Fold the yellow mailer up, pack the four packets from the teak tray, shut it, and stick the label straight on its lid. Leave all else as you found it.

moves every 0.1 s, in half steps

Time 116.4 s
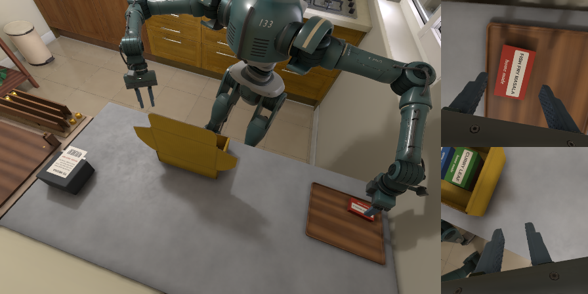C556 R443655403513591460405500470030e426606500 L652674315515598492453500412072e660592387

hold
hold
hold
hold
L504524500
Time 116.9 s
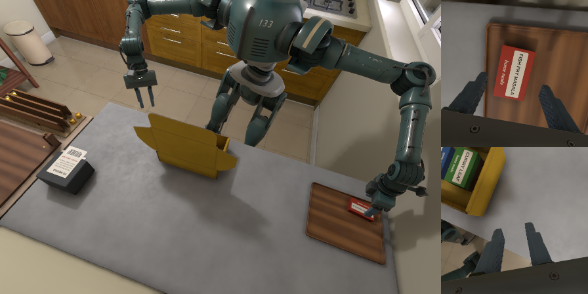C556 R443655403513591460405500470030e426606500 L651674315516598492453500412072e660592387

L508546497
L509548493
L507538494
L504528500
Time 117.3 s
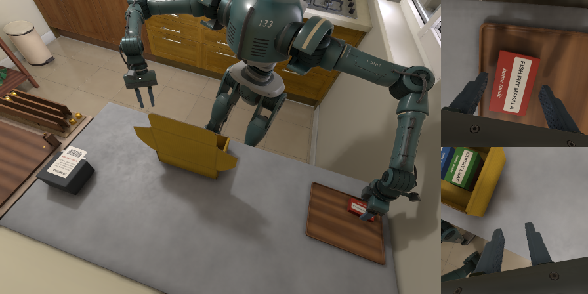C556 R443655403513591460405500470030e426606500 L653684314515598492453500412072e658593383

L503518499
L501508498
hold
hold
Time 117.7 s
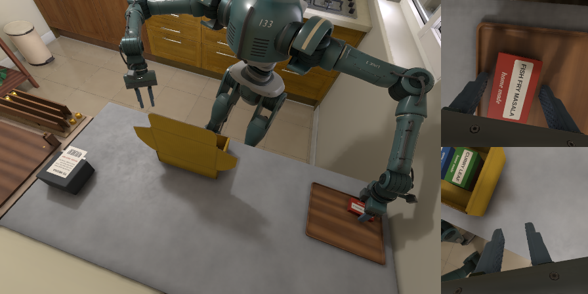C556 R443655403513591460405500470030e426606500 L654686314516598492453500412072e657594382

L500500500500500500497
L500500500500500500496
hold
L500500500500500500497
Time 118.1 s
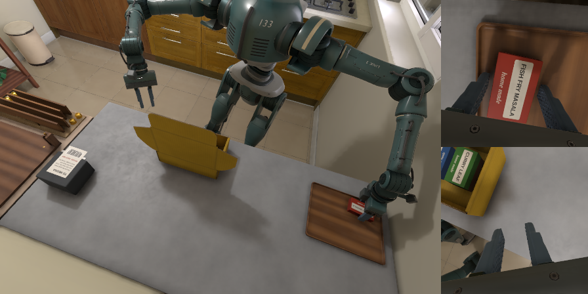C556 R443655403513591460405500470030e426606500 L654686314516598492453500412065e657594382

hold
L500500500500500500497
hold
L500500500500500500497
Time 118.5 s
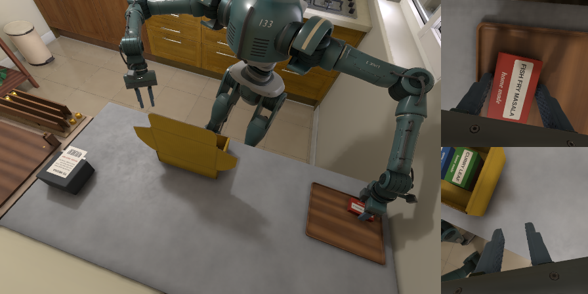C556 R443655403513591460405500470030e426606500 L654687314516598492453500412059e657594382

hold
L500500500500500500497
hold
L500500500500500500497
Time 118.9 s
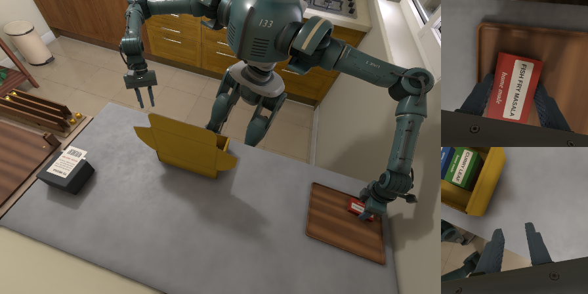C556 R443655403513591460405500470030e426606500 L654687314516598492453500412055e657594382

hold
hold
hold
L500500500500500500497
L500500500500500500496
L500500500500500500508
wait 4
L500482500
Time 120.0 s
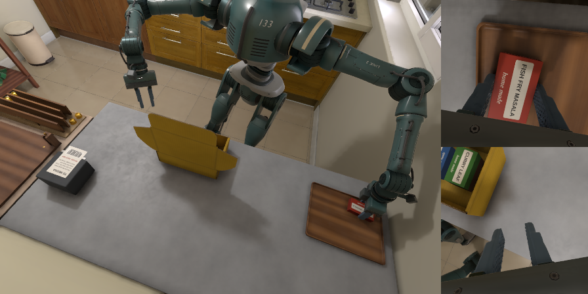C556 R443655403513591460405500470030e426606500 L654687314516598492453500412053e657594382

L497460501500502500500
L487434505500512500500
L471414512500522500500
L453416519500526500500
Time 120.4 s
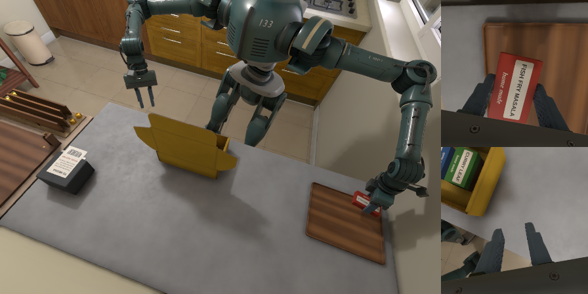C556 R443655403513591460405500470030e426606500 L649670316515598490443500418053e661591388

L434432527500528500500
L419460531500528500500e509500519
L409482535502528501500e501504503
L405494536502526501500e497502492
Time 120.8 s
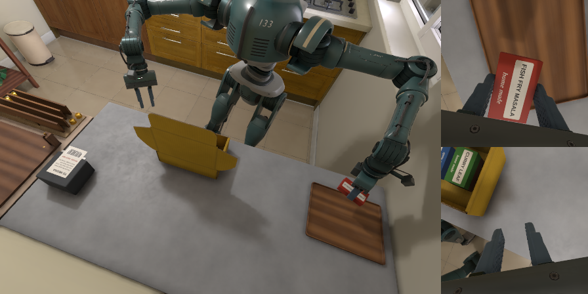C556 R443655403513591460405500470030e426606500 L631663323512598487427500432053e663590392

L404498537500524500500e495506487
L404496537500526500500
L404496537502526501500
L404498537502526501500
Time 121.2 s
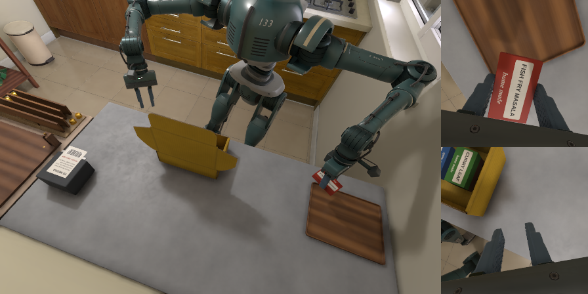C556 R443655403513591460405500470030e426606500 L609662331510598485415500448053e660591388

L404496537500526500500
L404496537500524500500
L404496537500524500500
L405496536501526503500
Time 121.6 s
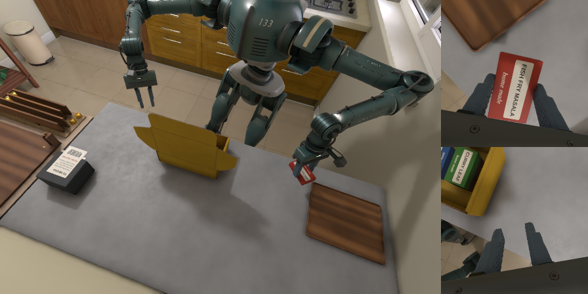C556 R443655403513591460405500470030e426606500 L588661340507598483406501465053e654593377

L404496537502526501500
L404496537500526500500
L404496537500526500500
L406496538500526500500
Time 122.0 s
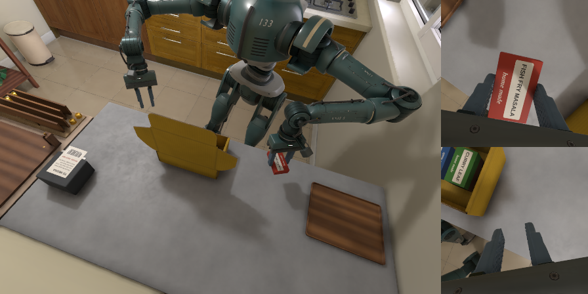C556 R443655403513591460405500470030e426606500 L566660348503598483401501485053e641598364

L404496537500526500500e422514443
L404498537502526501500
L403498533500524500500
L402498530499524502500
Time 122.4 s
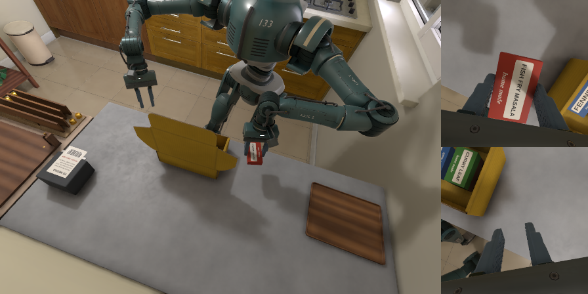C556 R443655403513591460405500470030e426606500 L545660356500598482400501504053e621601352

L401498528499526502500
L400500527500526500500e397506476
L400502525500526500500e396500484
L399504522499522502500
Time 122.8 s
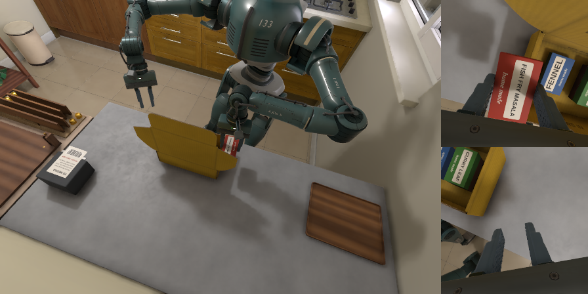C556 R443655403513591460405500470030e426606500 L522660362497598483403501524053e598603347

L400510521501518503500
L402518517502512501500
L408524511500504500500
L446516505
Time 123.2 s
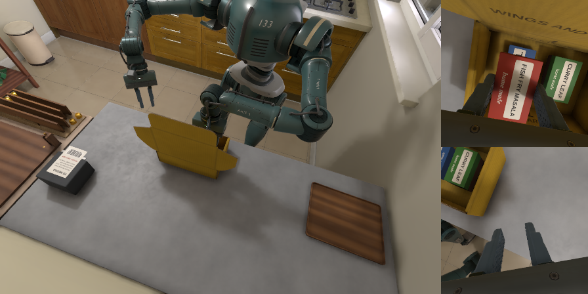C556 R443655403513591460405500470030e426606500 L502665365496599484405501531053e577606349

L484504502
hold
hold
L498540490
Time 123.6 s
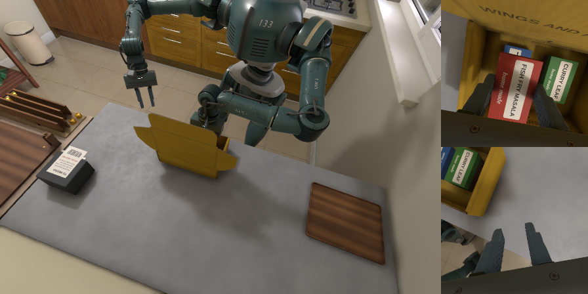C556 R443655403513591460405500470030e426606500 L501666365495598483405500530053e575607349

L495578485
L498576490e499528506
L499552497
L500534500
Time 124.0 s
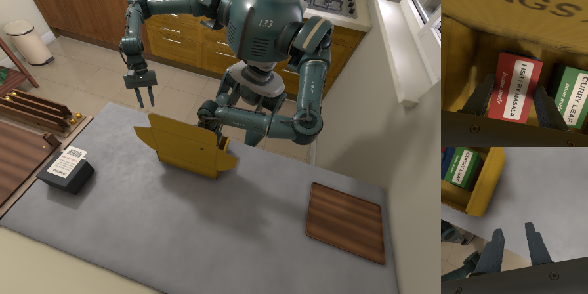C556 R443655403513591460405500470030e426606500 L501680363495599483405500530053e574613350

L500522500500500500511
L501510498
hold
hold
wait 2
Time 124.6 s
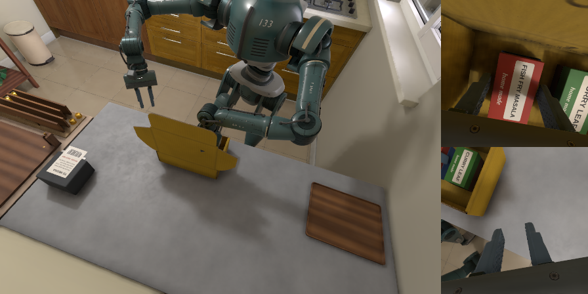C556 R443655403513591460405500470030e426606500 L501683363495599483405500530064e574615351

R511474515508504501500 L500478500
R522448529516508504500 L501454503
R525438534519510506500 L505430513
R525440534520510504500 L510416522500502500466
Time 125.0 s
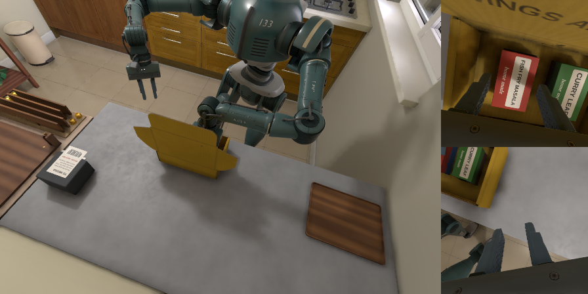C556 R446646408508594468403500475030e426602499 L501673364495598483405500530064e575611350

R525440534520510504500 L516420518500510500500
R523446532518510503500 L523432508500522500500e524458489
R516466520512506503500 L526448500499536502500
L527460494499544502500
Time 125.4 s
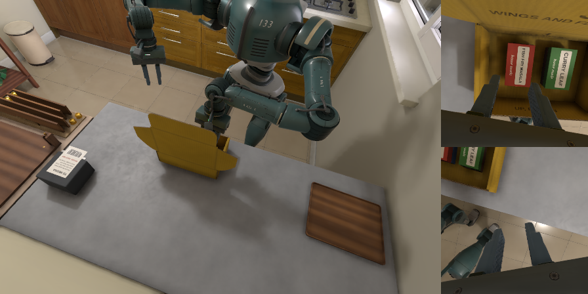C556 R451635414504598479402500482030e425596496 L506658366491598484411499546036e581603347

L528464490500548500500
L531466487498550499500
L531466487497550501500
L533466488500550500500
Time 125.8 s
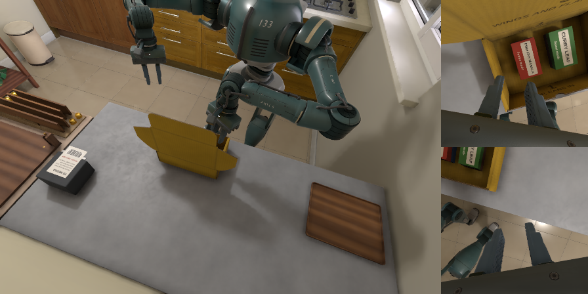C556 R451635415504598480402500481030e425596496 L512651364486598487431500572030e592599346

L533466488500548500500
L531466487499548502500
L531466487499550502500
L531466487498550499500
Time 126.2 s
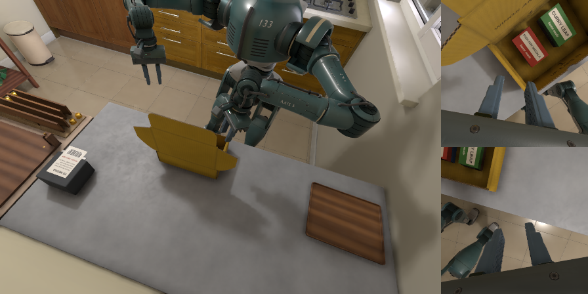C556 R451635415504598480402500481030e425596496 L520642361480598494467499594030e603596347

L531466487498550499500e541484506
L531470489500546500500e538486507
L518482493499528502500e524494506
L505496498500510500500e506500501
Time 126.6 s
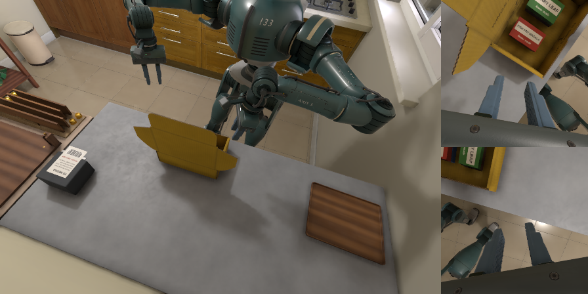C556 R451635415504598480402500481030e425596496 L526636359479598500498500600030e611594349

L500500500e498500499
Le498500499
hold
hold
R500498500
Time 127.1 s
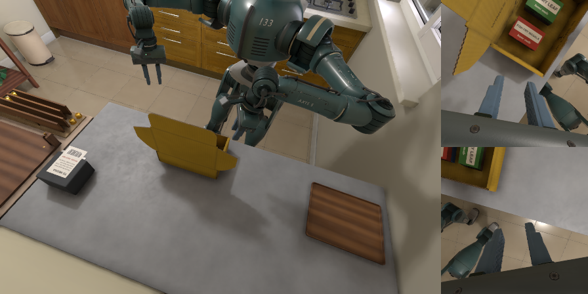C556 R451635415504598480402500481030e425596496 L526636359479598500499500600030e611594349

hold
R501498498
hold
R500500500
hold
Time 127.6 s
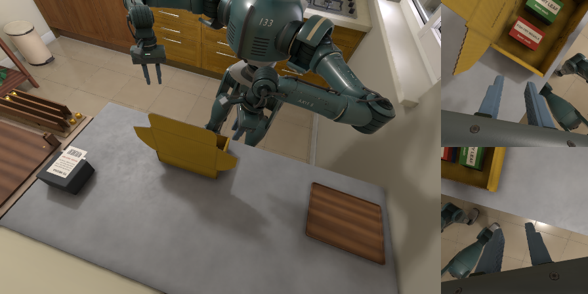C556 R451634414504598480402500481030e425596496 L526636359479598500499500600030e611594349

B500498503
B499493511
B499486522
B498480532
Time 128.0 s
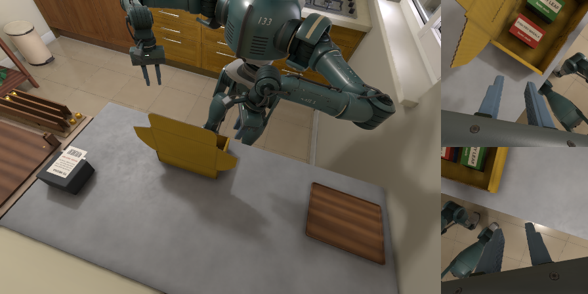C556 R451634412505598480403500477030e422596493 L528636360479598499494500600030e613594353

B498475541
B497470548
B497467552
B497467553
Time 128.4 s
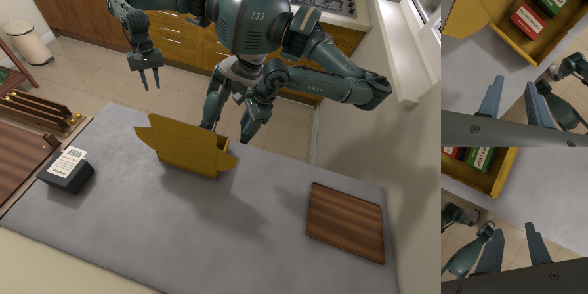C556 R450634407508598481407500462030e411596483 L535636367480598496479500598030e619594371

B498468552
B498470549
B498475542
B498480533
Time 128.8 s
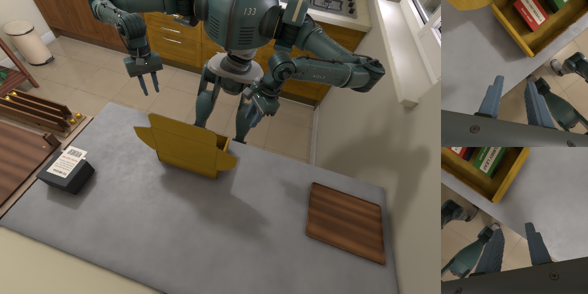C556 R451634401510598482414500450030e401596470 L540636373480598493465500594030e624594390

B499486523
B499492513
hold
hold
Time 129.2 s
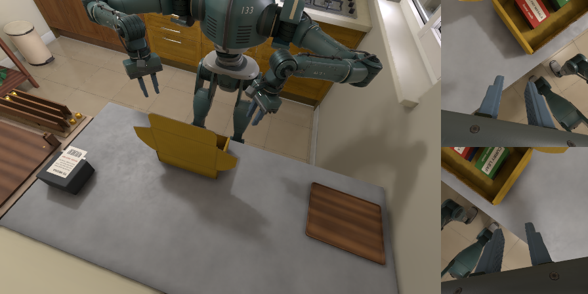C556 R451634399511598482415500447030e398596466 L542636375481598492462500593030e624594397

hold
hold
hold
R498494464500480500500 L480492465500520500500
R496488427502462501500 L460486431499538497500
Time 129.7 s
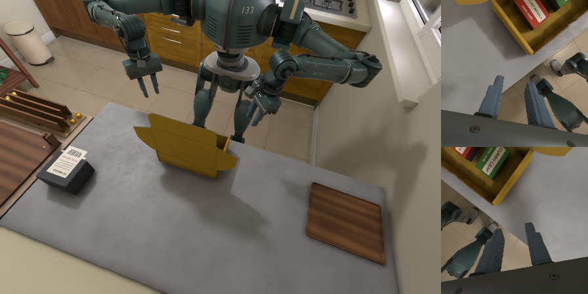C556 R451634399511598483417500445030e399596463 L541636374481598493464500593030e622594395

R494486411502456501500 L452486419500544496500
R495486413501454503500 L454484420499546497500
R494484417499454502500 L455482422498546499500
R495484415499454502500 L454484420498544499500
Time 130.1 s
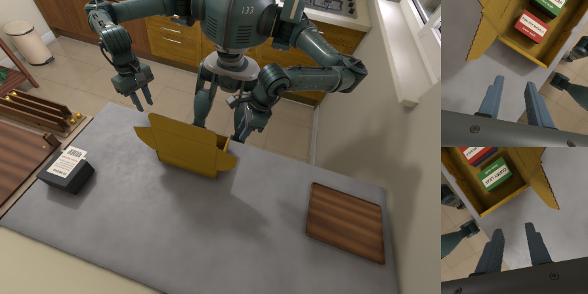C556 R450630377516598490444500417030e408594448 L530632354481598501502500600030e606593387

R494484413499456502500e532494461 L452484419499544497500e407480474
R495486420499458502500e564476436 L456486425499542497500e407478482
R497490451501474503500 L474490454496526498500
R501496483
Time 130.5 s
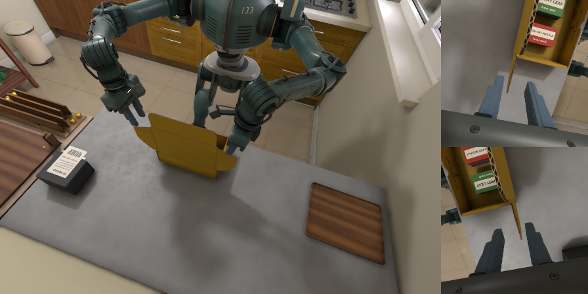C556 R449628362518598495469501405030e420591435 L521629340483598506530499595030e588590383

L501498498
R499500502499500502500 L498498499500500500500
L498500499
hold
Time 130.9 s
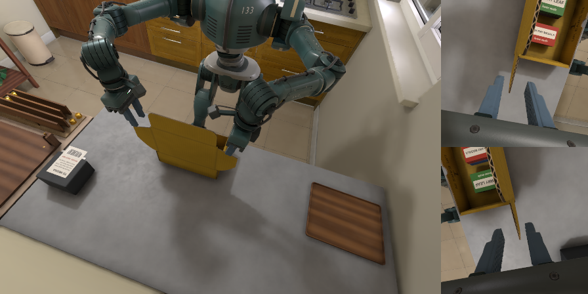C556 R449628362517598495470500405030e420590435 L521629339484598506530500595030e587589383

hold
hold
R502530496503500499500 L500528496503500499500
R502556494505500498500 L501554494505500498500
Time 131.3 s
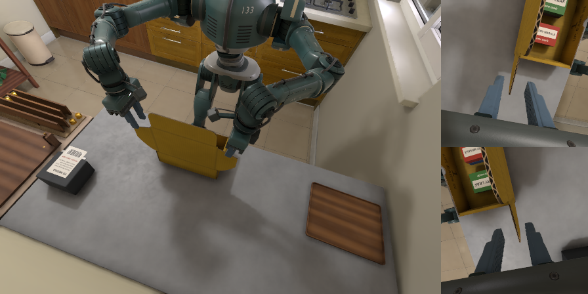C556 R450632361517598496470502405030e420592435 L521633339484598507530498595030e587590382

R502558496505500498500 L501558494
R501542498503500499470 L501542498502500501470
R499522502 L501520503
hold
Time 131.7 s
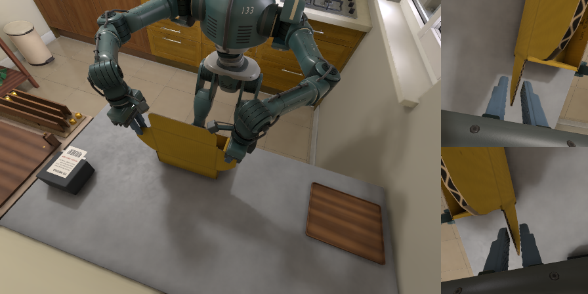C556 R450640361518598498470504405012e421596434 L521641339484598508530497595015e587595382

R500500500 L500500500
hold
hold
R502500501497504501500 L499500502498496499500
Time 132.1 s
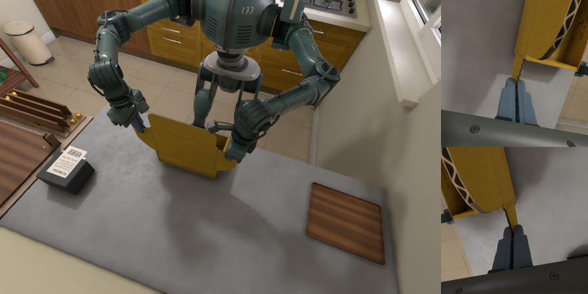C556 R450640361518598498469503405002e421596434 L521641339484598508530497595001e587595382

R506500511495526502500 L503500512495474502500
R511500524492546503500 L505502524490454502500
R512502523493544501500e468502530 L503502523492454503500e544498510
R509502515497536501500e485496515 L501502518497464501500
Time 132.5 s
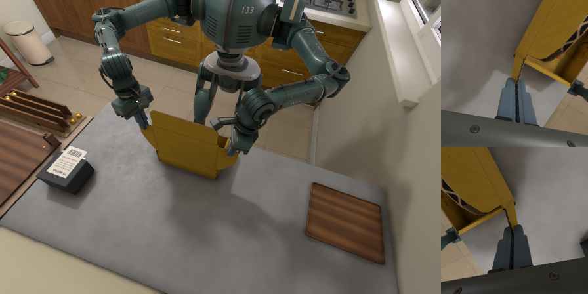C556 R451640365514598487444497418002e415597440 L522641343482598498501503600001e595596384

R509500510500534500500e489498511 L499502513499468502500
R509502510498532499500e492500509 L499502513499468502500
R509502510498532499500 L497502512497468501500
R509502508498532499500 L497502512497468503500
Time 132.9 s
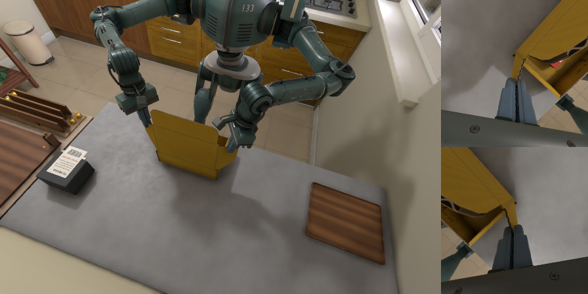C556 R453640367511598483427496432002e412597443 L522641345482598493480504598001e598594384

R511502509496532500500 L498502514497468503500
R511502509496534500500 L497502516497466503500
R514504513494542498500 L494504519496456505500
R518504514493550497500 L493504521495450507500
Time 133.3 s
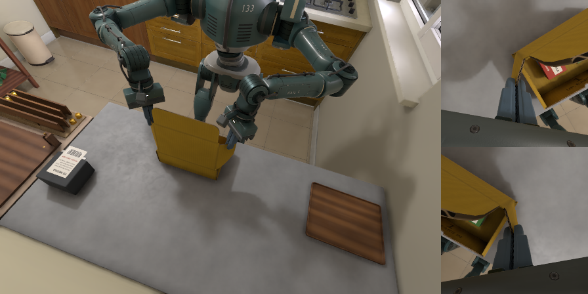C556 R455640370505597476411494455002e411598445 L521641349482597484453506588001e601595385

R517504511493546497500e497500503 L492504518495454507500
R514504508494538498500e502494496 L492504514498462506500
R513502505496532498500 L493502510498468506500
R513504505495532496500 L493504510498468506500e498496499
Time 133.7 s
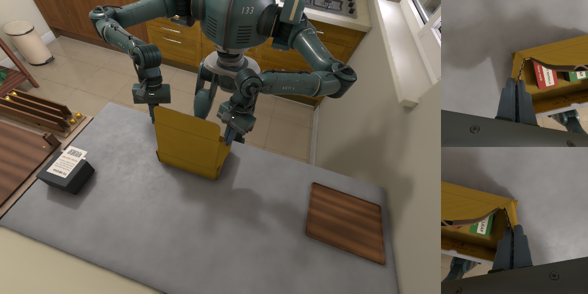C556 R459641372498595470401494488002e410598445 L520642353484595475426505567001e601597385

R518506508491542496500 L491506516494458508500
R521508511487552495500 L489508521491448511500
R523510512483554495500 L488510523489446515500
R522514516477548497500 L492514525484452517500
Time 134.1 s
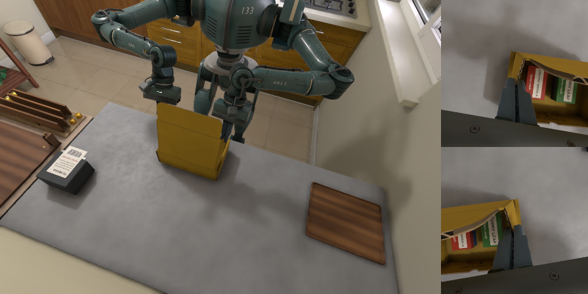C556 R464643374488591460403499526002e412600444 L517644358487591461406501535001e600598385

R518524525467530501500 L500524530471470518500
R514532534457512510500 L509532536460488518500
R510540537455502514500 L513540536455498514500
R508538532460498513520e492536518 L512538529459502511500e512536512
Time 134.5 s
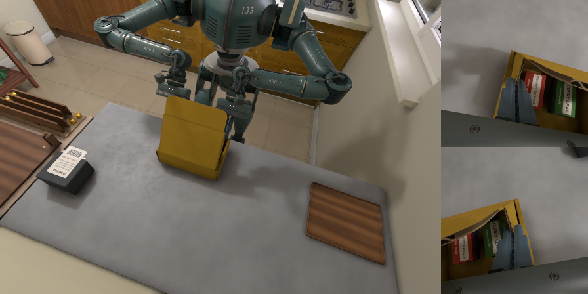C556 R466649381479575437406502534002e410607447 L519650364481575437404498527001e603605387

R505524519476498510500 L506524518475502507500e507518505
R501508507 L502506505493500501500e499508502
R500502500 Le498500499
hold
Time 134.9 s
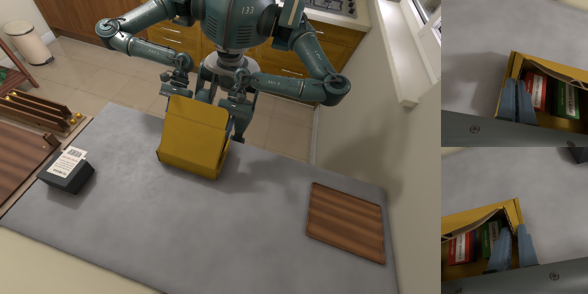C556 R467652383477567429406502533015e409610449 L520653367478567429404498528001e604607387

hold
hold
hold
R501496503
R504480521499496502500
